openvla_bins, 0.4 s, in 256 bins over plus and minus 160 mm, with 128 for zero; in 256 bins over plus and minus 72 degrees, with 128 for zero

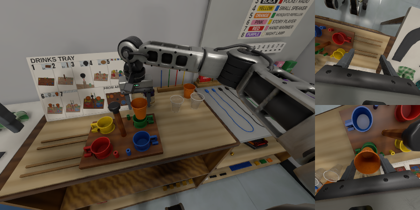R -74 -1 458, 0 75 66, -98 13 -14, 64. L -359 54 244, 0 75 66, -98 15 -17, 75. Base. Head -13 41. Camera 444, 0 -75 -66

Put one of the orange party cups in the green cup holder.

121 127 129 128 128 128 147 128 128 128 128 128 128 173 128 128 128 128 128
